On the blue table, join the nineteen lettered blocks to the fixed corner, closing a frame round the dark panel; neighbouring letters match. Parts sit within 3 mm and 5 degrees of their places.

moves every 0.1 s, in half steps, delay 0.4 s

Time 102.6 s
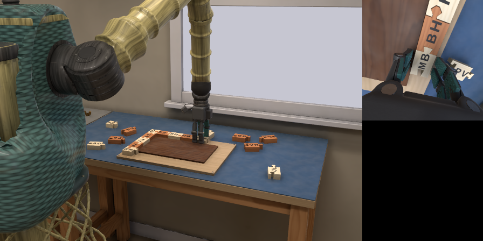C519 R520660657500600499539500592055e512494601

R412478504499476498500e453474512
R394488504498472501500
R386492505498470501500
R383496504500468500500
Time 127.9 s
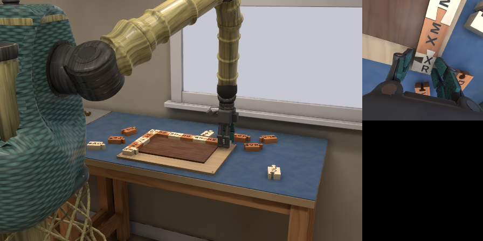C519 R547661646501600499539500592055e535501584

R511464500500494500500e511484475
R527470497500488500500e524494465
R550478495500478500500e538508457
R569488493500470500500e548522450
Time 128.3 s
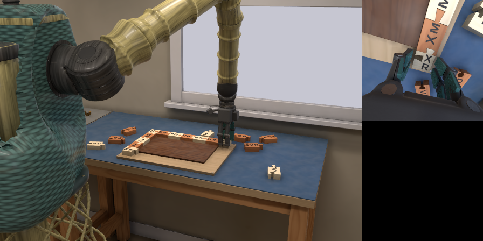C519 R547657646501600499538500592055e535498582

R582496492500466500500e553536448
R577506492500468500500
R565512493500472500500
R550516493500478500500
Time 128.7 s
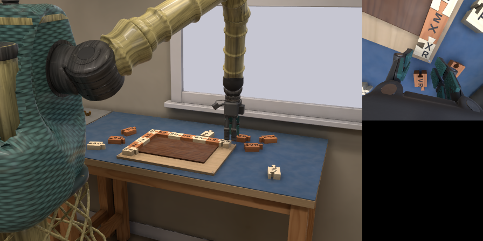C519 R557652645501600499524500597055e542499573

R531520495500486500500
R516518497500492500500
R504514500
hold
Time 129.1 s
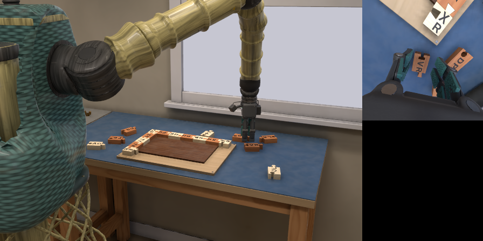C519 R572654643500600499503501600055e551507565

R498500501
hold
hold
hold
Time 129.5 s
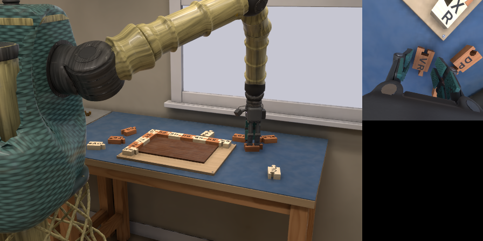C519 R574658643500600499499501600055e552511565

R498506501
R498514501
R500520500e505516502
R499524498502500499500
R499518498
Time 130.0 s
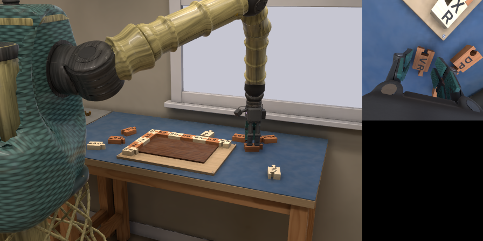C519 R574658643500600499499501600055e552511565

R497508499500500500460
R498500501500500500460
R499500498500500500460
R499500498500500500460
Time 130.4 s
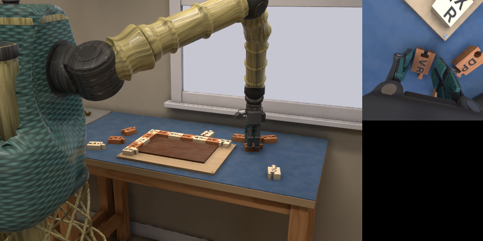C519 R574663643500600500499500600055e553514566

R500496500500500500490
R498482501500500500490
R496466500500500500490
R490456498500494500500
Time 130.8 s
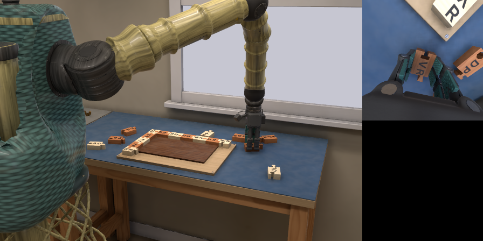C519 R574663643500600500499500600043e553515567

R483454497500484500500e499470478
R469462494500470500500e502474475
R453474488500456500500e501478478
R441484485500444500500e502482479
